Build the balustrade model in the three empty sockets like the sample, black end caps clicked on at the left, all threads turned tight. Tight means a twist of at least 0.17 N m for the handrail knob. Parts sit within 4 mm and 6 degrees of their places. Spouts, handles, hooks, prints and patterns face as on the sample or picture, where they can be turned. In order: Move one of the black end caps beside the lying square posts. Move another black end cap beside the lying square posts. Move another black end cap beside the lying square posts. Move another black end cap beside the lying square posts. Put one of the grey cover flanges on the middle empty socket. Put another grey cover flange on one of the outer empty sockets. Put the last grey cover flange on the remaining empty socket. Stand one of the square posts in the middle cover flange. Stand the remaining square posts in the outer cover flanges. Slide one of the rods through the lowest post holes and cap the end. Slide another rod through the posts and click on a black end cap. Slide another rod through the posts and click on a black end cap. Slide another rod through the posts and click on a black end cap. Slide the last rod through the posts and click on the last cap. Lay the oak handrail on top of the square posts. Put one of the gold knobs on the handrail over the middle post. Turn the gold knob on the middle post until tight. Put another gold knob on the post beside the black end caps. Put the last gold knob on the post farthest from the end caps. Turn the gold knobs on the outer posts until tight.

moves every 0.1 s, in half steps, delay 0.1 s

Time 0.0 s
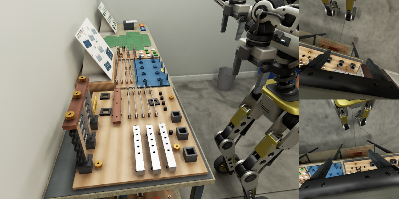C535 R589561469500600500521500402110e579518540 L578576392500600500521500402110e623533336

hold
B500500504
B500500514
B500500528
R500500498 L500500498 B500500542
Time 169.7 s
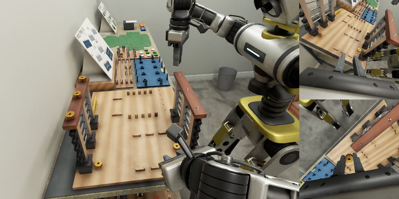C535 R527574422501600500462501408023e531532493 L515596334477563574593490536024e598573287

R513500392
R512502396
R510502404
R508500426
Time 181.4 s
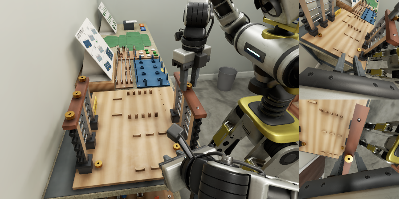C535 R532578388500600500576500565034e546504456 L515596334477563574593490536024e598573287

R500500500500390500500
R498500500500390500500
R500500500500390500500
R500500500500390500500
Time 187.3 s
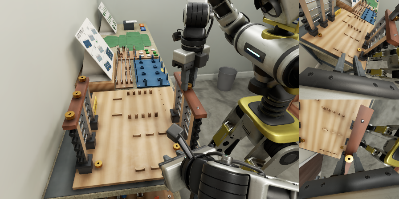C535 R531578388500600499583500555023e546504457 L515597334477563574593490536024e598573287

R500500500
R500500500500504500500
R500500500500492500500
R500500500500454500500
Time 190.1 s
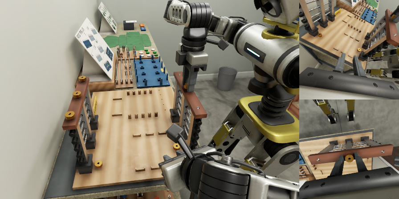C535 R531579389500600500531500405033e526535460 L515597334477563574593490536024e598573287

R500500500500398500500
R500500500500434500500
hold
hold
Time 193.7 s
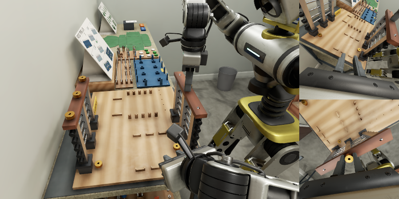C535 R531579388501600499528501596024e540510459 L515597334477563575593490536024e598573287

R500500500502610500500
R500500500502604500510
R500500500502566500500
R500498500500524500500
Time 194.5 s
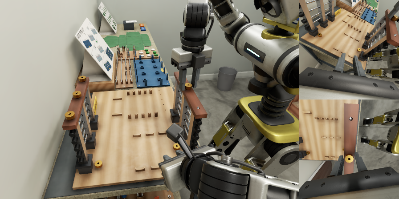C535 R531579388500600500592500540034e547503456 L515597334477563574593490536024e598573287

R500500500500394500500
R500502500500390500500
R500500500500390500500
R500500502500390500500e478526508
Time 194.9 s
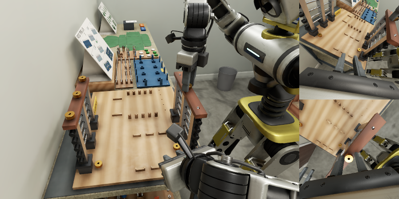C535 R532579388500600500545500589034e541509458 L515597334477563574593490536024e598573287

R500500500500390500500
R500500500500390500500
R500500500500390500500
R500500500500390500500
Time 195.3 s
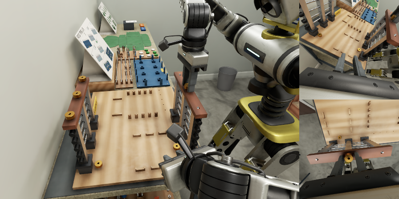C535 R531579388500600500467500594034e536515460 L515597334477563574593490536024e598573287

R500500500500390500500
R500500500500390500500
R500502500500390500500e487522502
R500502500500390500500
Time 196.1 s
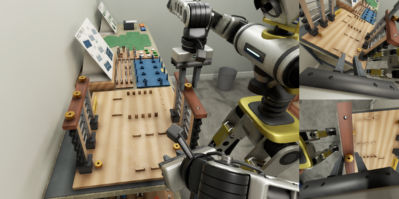C535 R531579388500600500407500463034e529527460 L515597334477563574593490536024e598573287

R500500500500390500500
R500500500500390500500e494516497
R500500500500390500500
R500500500500390500500
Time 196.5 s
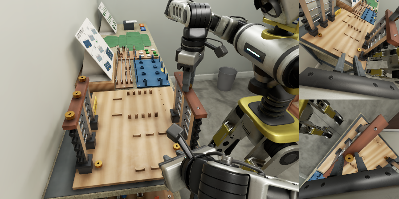C535 R531579388499600500462499407034e527532460 L515597334477563574593490536024e598573287

R500500500500390500500
R500500500502390500500
R500500498500390500500
R500502500500396500500
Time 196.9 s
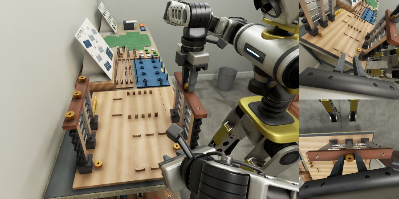C535 R531579389500600500541500409034e526536460 L515597334477563574593490536024e598573287

R500500500500434500500
hold
R500500498500496500500
R500500500500500500484
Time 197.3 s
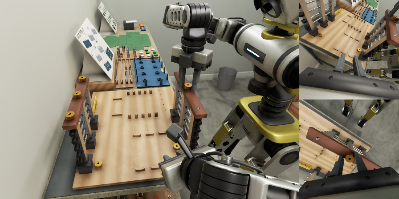C535 R531579388500600500579500439034e525539459 L515597334477563574593490536024e598573287

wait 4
R500500500500500500492
hold
hold
R500500500500544500500
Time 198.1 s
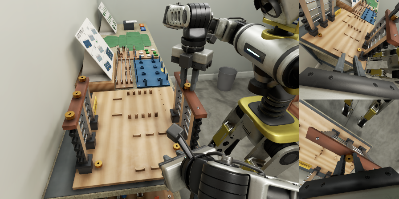C535 R531579388500600500579500439023e525539459 L515597334477563575593490536024e598573287

R500500500500590500500e506478503
R500500500500610500500
R500500502500610500500
R500500502500610500500
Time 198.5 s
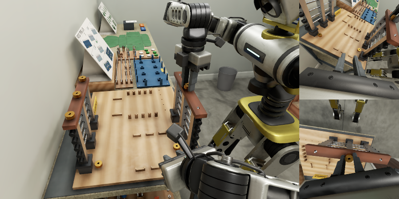C535 R531579388500600500539500408023e526536459 L515596334477563574593490536024e598573287

R500500500500610500500
R500500500502610500500
R500500500502610500500
R500500502500610500500e510472502
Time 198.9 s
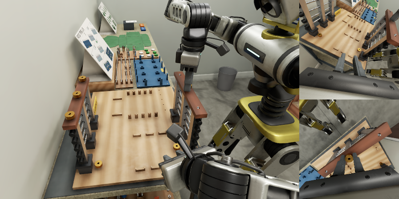C535 R531579388500600500461500408023e527532460 L515597334477563574593490536024e598573287

R500500502500610500500
R500500502502610500500
R500500500502610500500
R500500500500612500500
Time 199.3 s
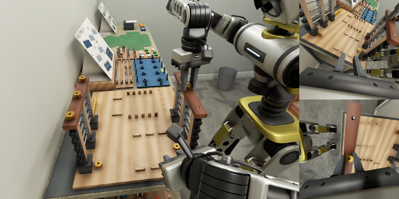C535 R531579388500600500407500464023e529527461 L515597334477563574593490536024e598573287

R500500502500612500500
R500500500500610500500e516470499
R500500500502610500500
R500500500502610500500
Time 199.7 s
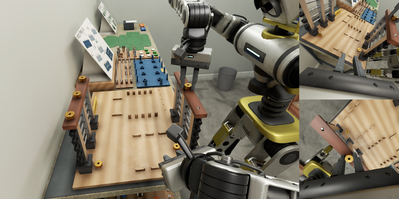C535 R531579388500600500410500543023e532522461 L515597334477563575593490536024e598573287

R500500500500610500500
R500500502500610500500
R502500500502610500500
R500500500502610500500e526464491
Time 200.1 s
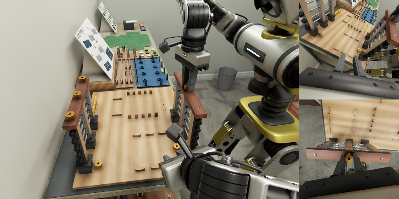C535 R531579388500600500469501595023e536516460 L515597334477563575593490536024e598573287

R500500500502610500500
R500500502500610500500
R500500502500610500500
R500500500502610500500
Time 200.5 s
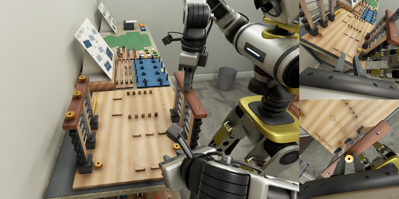C535 R531579388500600499547500588023e541509459 L515597334477563575593490536024e598573287

R500500500502602500510
R500500500502566500500
hold
R500500500500504500500
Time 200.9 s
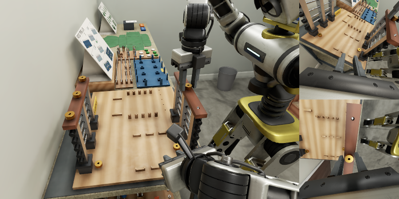C535 R531579388500600500592500540033e546504456 L515597334477563575593490536024e598573287

R500500500500492500500
R500500500500456500500
R500500500500416500500
R500500500500396500500
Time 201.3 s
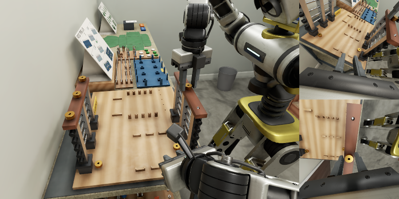C535 R532579388500600500587500549033e546505456 L515596334477563575593490536024e598573287

R500500500500392500500
R500500500500394500500
R500500500500394500500e478526508
R500500500500392500500
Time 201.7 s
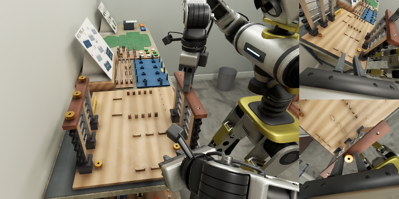C535 R531579388500600500528500596033e539511459 L515597334477563574593490536024e598573287

R500500500500392500500
R500500500500394500500
R500500500500394500500
R500500500500392500500
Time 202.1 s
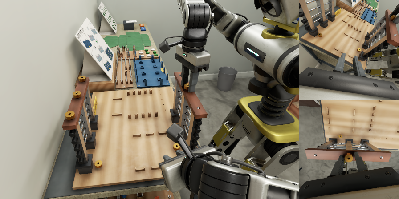C535 R531579388500600500452500588033e535517460 L515597334477563574593490536024e598573287

R500500500500392500500
R500500500500392500500e489522502
R500502500500392500500
R500500500500394500500
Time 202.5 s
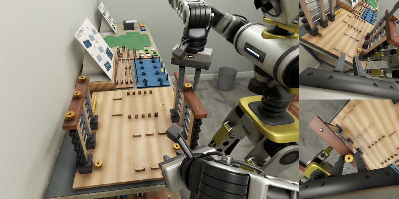C535 R531579388500600500404500528033e531523461 L515597334477563574593490536024e598573287

R500500500500394500500
R500500500500392500500
R500500500500392500500
R500500500500392500500
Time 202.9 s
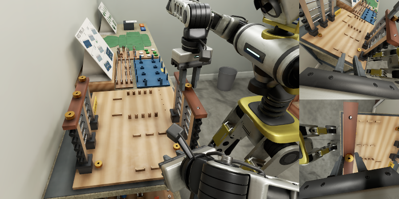C535 R531579388500600500412500452033e529529460 L515596334477563574593490536024e598573287

R500500500500392500500e494514497
R500500500500392500500
R500500500502394500500
R500502500502394500500
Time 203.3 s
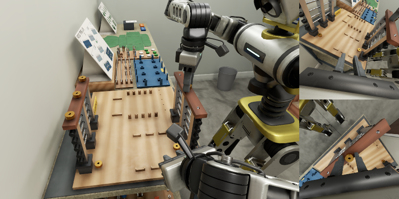C535 R531579388500600499472499404033e527532460 L515596334477563574593490536024e598573287

R500500500500400500500
R500500500500436500500
R500500500500476500500
hold
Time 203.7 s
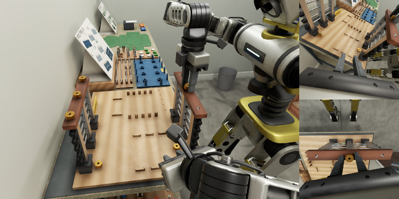C535 R531579388500600500536500407033e526536459 L515597334477563574593490536024e598573287

R500500500500500500484
hold
hold
hold
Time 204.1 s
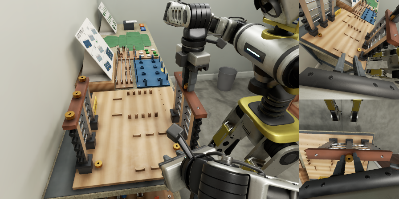C535 R531579388500600500538500408024e526536459 L515597334477563574593490536024e598573287

hold
R500500500500500500492
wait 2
R500500500500544500500
R500500500500588500500
R500500500500606500500
R500500500500606500500e507476503
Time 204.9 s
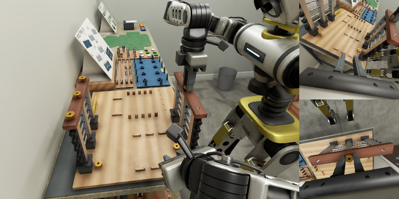C535 R531579388500600500508500400024e526535460 L515597334477563574593490536024e598573287

R500500500500608500500
R500500500500608500500
R500500502500608500500
R500500502500608500500
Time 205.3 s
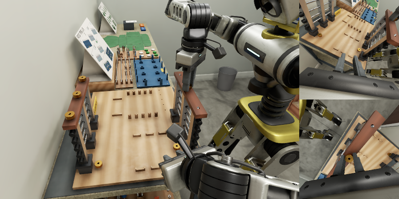C535 R531579388500600500436500423024e528531460 L515597334477563574593490536024e598573287

R500500500500608500500
R500500500502606500500e515470499
R500500500502606500500
R500500502500608500500
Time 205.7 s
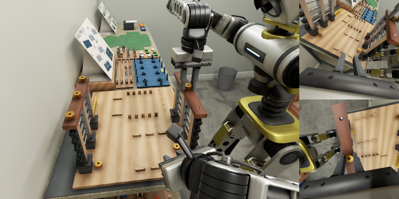C535 R531579388500600500400500491024e530526460 L515597334477563574593490536024e598573287

R500500502500608500500
R500500500502608500500
R500500500502608500500
R500500500502608500500
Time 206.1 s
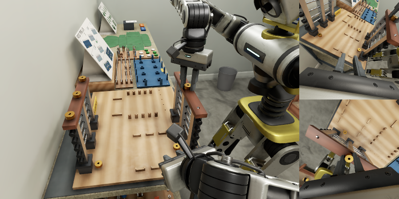C535 R531579388501600500423501564024e533521461 L515597334477563574593490536024e598573287

R500500502502606500500e522466494
R500500502502606500500
R502500500502608500500
R502500500502608500500
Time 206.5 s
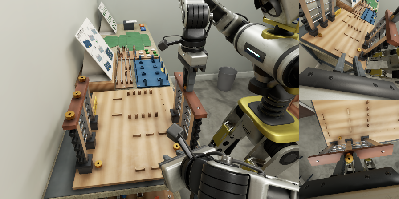C535 R531579388501600499491501600024e537514460 L515596334477563575593490536024e598573287

R500500502502608500500
R500500502502608500500
R500500500502608500500
R500500500502600500510
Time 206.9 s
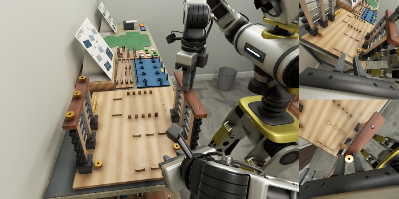C535 R531579388500600499565500576024e542508458 L515597334477563575593490536024e598573287

R500500502500562500500
R500500500500516500500
R500500500500460500500
R500500500500416500500
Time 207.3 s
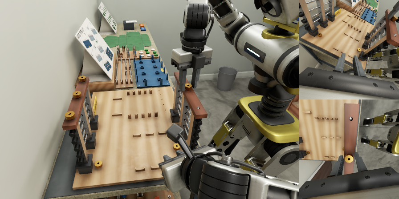C535 R531579389500600500592500540034e546504457 L515597334477563575593490536024e598573287

R500500500500396500500
R500500500500394500500
R500500500500394500500e478526506
R500500500500392500500
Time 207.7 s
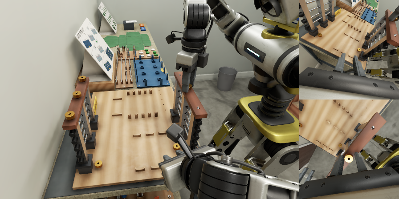C535 R532579388500600500547500588034e540510459 L515597334477563574593490536024e598573287

R500500500500392500500
R498500500500392500500
R498500500500394500500
R500500500500394500500
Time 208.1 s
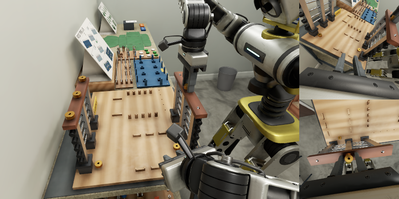C535 R531579388500600500470500595034e535516460 L515596334477563574593490536024e598573287

R500500500500392500500
R500500500500392500500
R500500500500392500500e489520502
R500500500500392500500
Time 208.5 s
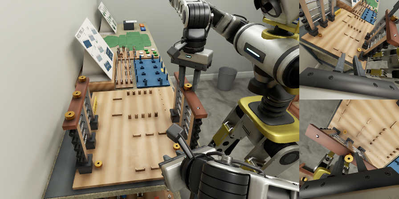C535 R531579388500600500411500546034e532523460 L515596334477563574593490536024e598573287

R502502500500394500500
R500502500500394500500
R500500500500392500500
R500500500500392500500
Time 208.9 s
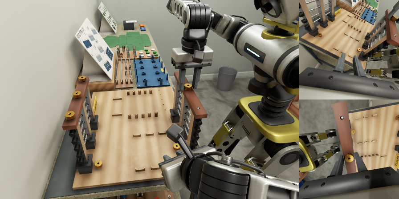C535 R531579388500600500404500471034e529528460 L515597334477563574593490536024e598573287

R500500500500392500500
R500500500500392500500
R500500500500392500500e494516499
R500500500500394500500
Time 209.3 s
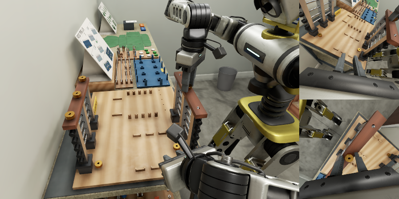C535 R531579388499600500454500411034e527533460 L515597334477563574593490536024e598573287

R500500500500394500500
R500502500500400500500
R500500498500436500500
hold
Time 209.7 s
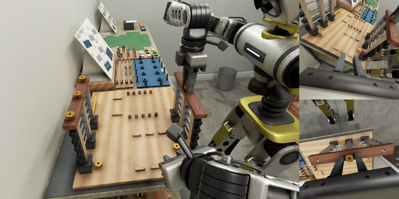C535 R531579388500600499528500404034e526537460 L515597334477563574593490536024e598573287

R500500500500496500500
R500500500500500500484
hold
hold
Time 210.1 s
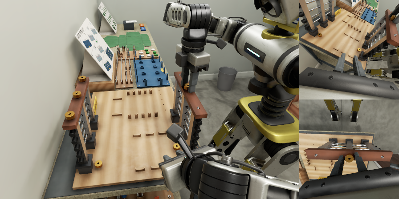C535 R531579388500600499538500408031e526537459 L515597334477563574593490536024e598573287

hold
hold
R500500500500500500491
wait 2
R500500502500544500500
R500500502500586500500
R500500500500606500500e507476503
